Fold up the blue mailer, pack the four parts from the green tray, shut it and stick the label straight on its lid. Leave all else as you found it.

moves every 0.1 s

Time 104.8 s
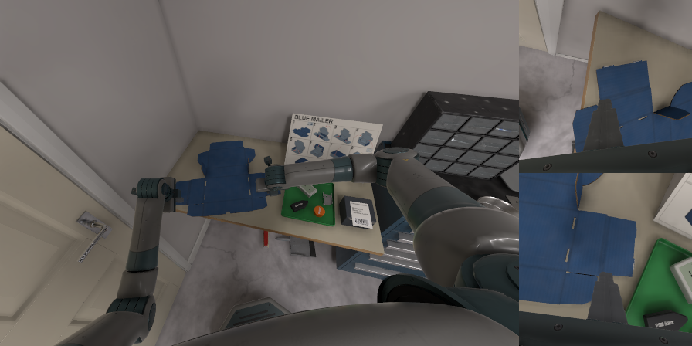C551 R512686373497591541599498512000e594600334 L411686360493591541489459590000e418653252 E488550

R503542493 L499543492
R501531497 L499532496
R500517498 L500517498
hold
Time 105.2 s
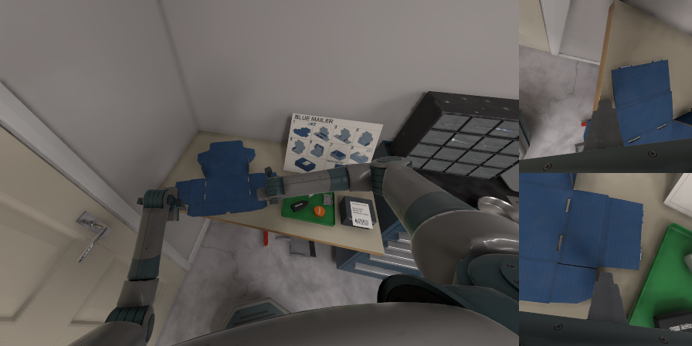C551 R513698371497591541599498512000e593606331 L411698358493591540489459591000e419654247 E488550

hold
hold
hold
R498500498 L504500499
R495500498 L507500499
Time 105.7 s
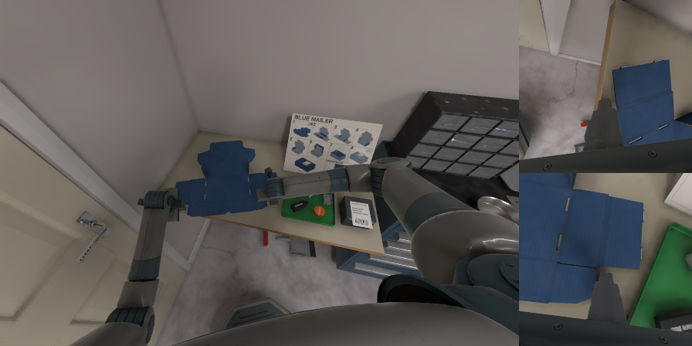C551 R513698371497591541599498512000e593606332 L411699358492591540489459591000e419654247 E488550

R493500498 L510500499
R492499498 L510499500
R493497499 L507497500
R495495499 L504495500
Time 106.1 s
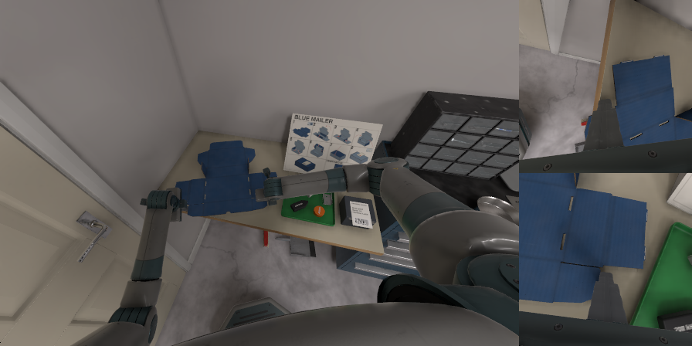C551 R511698371498591541599497512000e591606332 L413698358492591540489459591000e420654248 E488550

R495490499 L503490500
R494485498 L504485500
R492479498500499501500 L507479500
R488474497 L511475501
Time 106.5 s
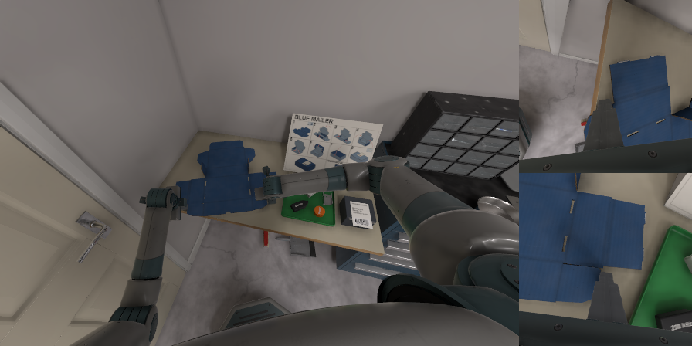C551 R511695371498591541599497512000e591605332 L414695358492591540489459591000e421654248 E488550

R483472497 L516473501500500499500
R478471496e487489511 L521472502
R473473496 L526474503
R468477495 L531477504
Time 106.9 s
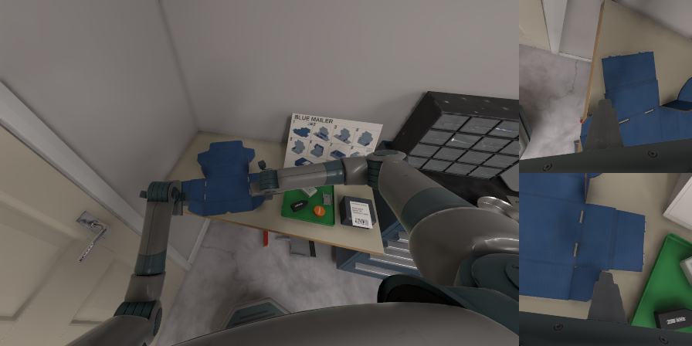C551 R506686371498591541599497512000e588602336 L418686359491591540489460591000e423654252 E488550

R465483495 L535483504e517499512
R462489494 L537490505e518499510
R463494496500500503500 L538497505500501496500
R463498495500499505500 L538503505501501494500
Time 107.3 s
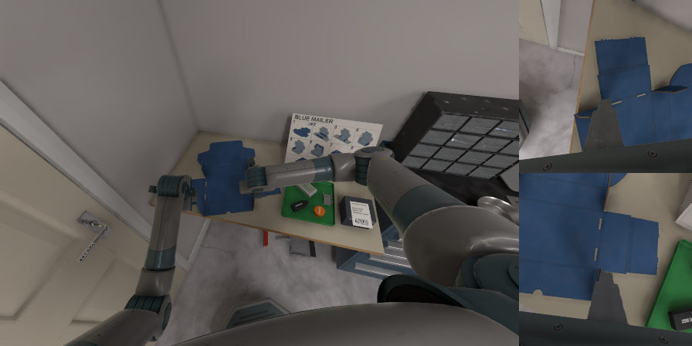C551 R495682369497591541599498512000e580602338 L429681360492591540489459591000e428653255 E488550

R465505495499499507500 L537510505501502492500
R467512496499498508500 L534517504501502492500
R472521496499498509500e491514494 L527525504501502491500
R478529497499498509500 L522531503501502491500
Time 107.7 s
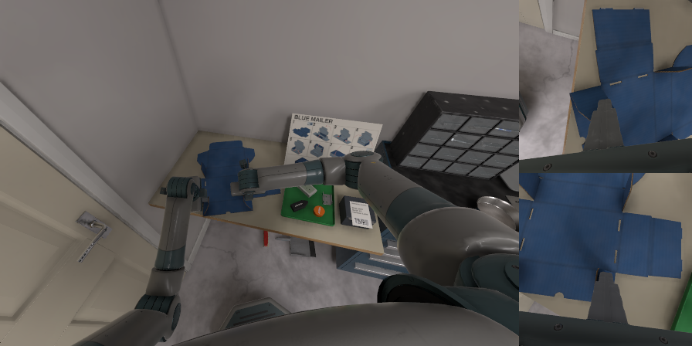C551 R484685368489591539599506514000e574606337 L440685362501591541487460591000e434654254 E488550

R483533496499498510500 L518533502501502491500
R486534496499498509500 L516533501501502492500
R491525497499498507500 L511524500501501494500
R496511498 L504512499
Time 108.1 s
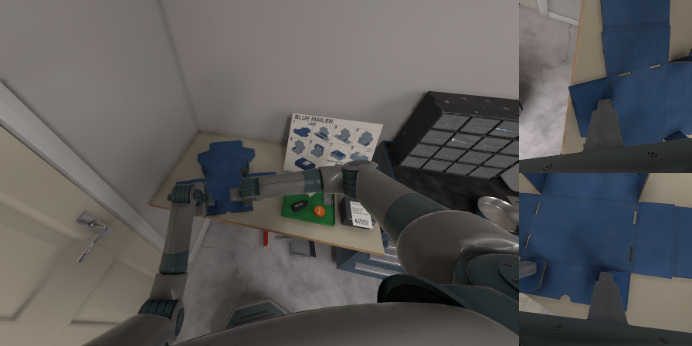C551 R480696367480590538598515515000e574612333 L445695362510590542486460590000e437655252 E488550

R508484501501500499500 L494491497501500500500e493500499
R518462503503501495500 L485474495502499503500e489499501
R523446509503502493500 L478460494503499505500e486499502
R518443516502502494500 L476454493503498506500e486498503
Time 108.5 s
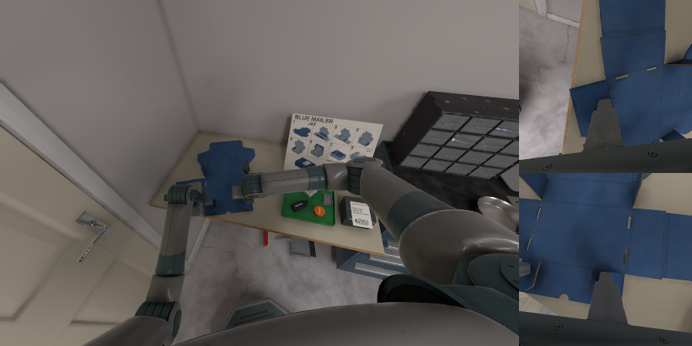C551 R483688368482590540598512515000e578607335 L442690361508590543486458590000e434655250 E488550

R497461527497500497500 L475453491503498506500
R475482538493499501500e472479516 L477455488503498506500
R459505543490498503500e456490512 L484468476500499506500
R454521543490499504500e449500506 L492483464497499506500
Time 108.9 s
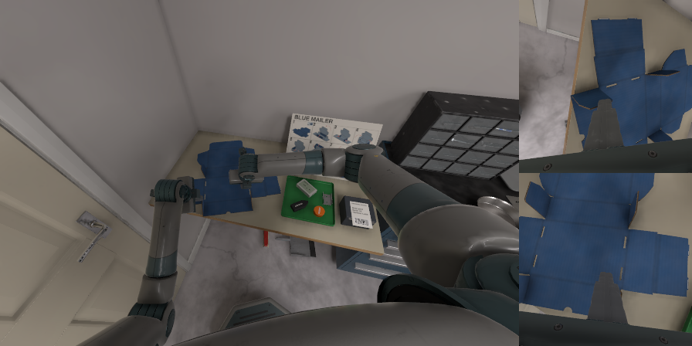C551 R479680378483592535598512515000e572600340 L435677358502589546487454588000e430655251 E488550

R464540532493499504500e453513498 L500498454494499506500
R477551520e462522491 L504508453493499505500
R490548508 L504520466493499504500
R497536502500500501500 L504531481493499502500
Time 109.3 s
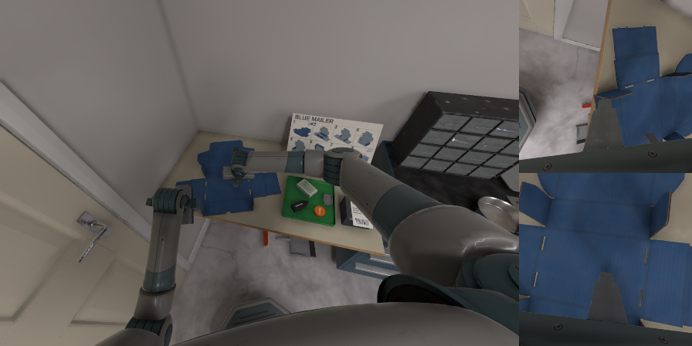C551 R470693387480594528598516515000e560605339 L435678345496591541488459591000e431657243 E488550

R500524500 L502539495494499501500
R501518500 L500541501494500500500
R501512499 L500530502
L499518501
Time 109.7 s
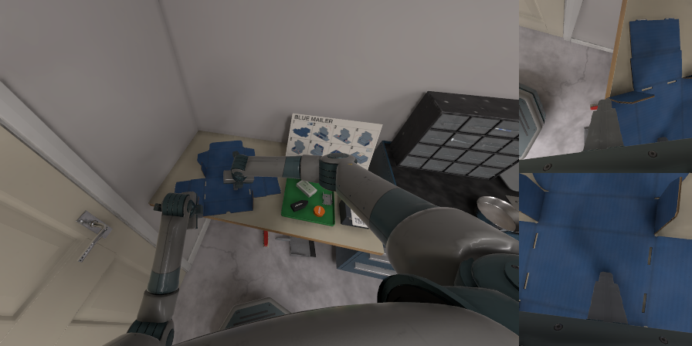C551 R469698388480594529597517515000e557608338 L435690344495594535488465593000e432657242 E488550

hold
hold
hold
hold
hold
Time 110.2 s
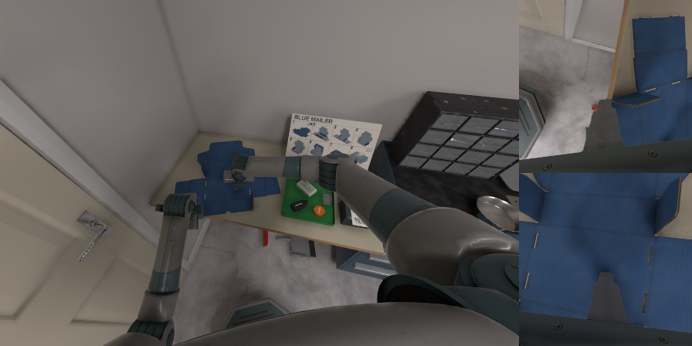C550 R469698388480594529597517515000e557608338 L435692345495594534488466593000e432657243 E488550

hold
L500499501
L500500502
hold
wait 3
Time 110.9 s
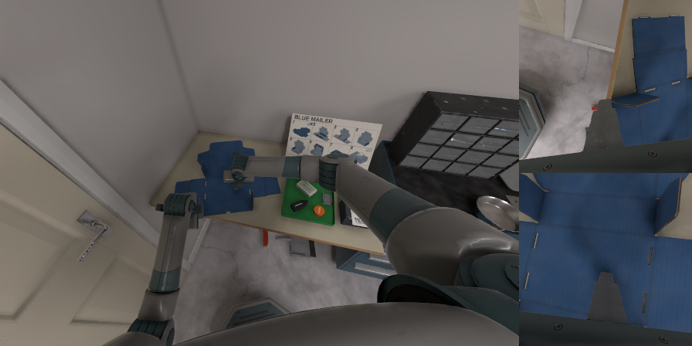C550 R469698388480594529597517515000e557608338 L435692345495594534488466593000e432657243 E488550

L499499506
L499498512500499500500e498496513
L499492516499499500500
L498485518498499499500
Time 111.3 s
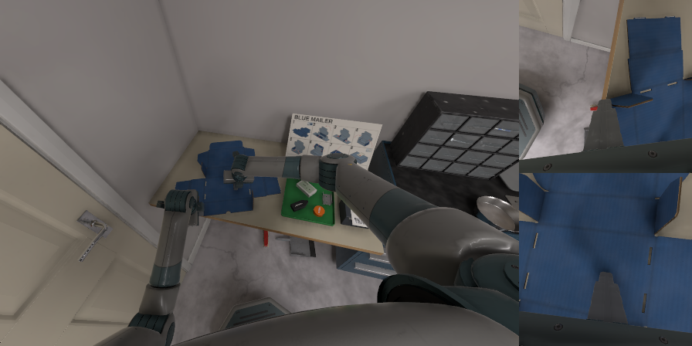C550 R469698388480594529597517515000e557608338 L435691348495594533488466593000e431657246 E488550

L497480520497500499500
L496478527497500499500
L496480532497500500500
L495484537497500500500
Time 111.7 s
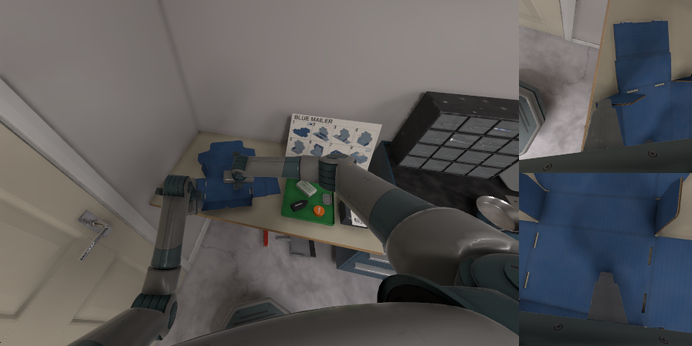C550 R469698389480594529597517515000e557608339 L434684356496595530487470595000e431654257 E488550

L495490541497500500500
L494497542496500499500
L494505541496500499500e496480541
L495510537496500499500
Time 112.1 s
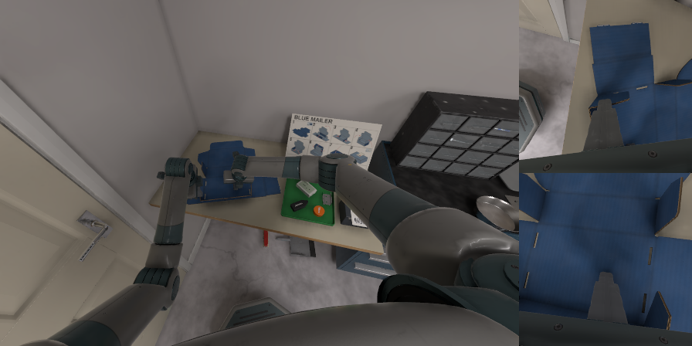C550 R469698389480594529597517515000e557608339 L432681367496596526487473596000e431647271 E488550

L497504523
R501507500 L500496507
R505488505 L503487495
R508467513 L506481491500500499500
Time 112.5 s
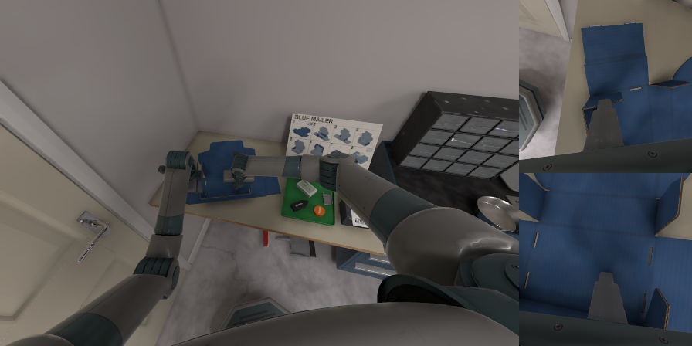C551 R470697388480594528598516515000e558607338 L432679371497597524487476596000e431644275 E488550

R510456532503501498500e503472515 L519486500500501493500
R507457548505501496500 L534494512501502486500
R505471562508501494500 L545503523501502481500
R502484570509501493500 L548510528501503479500
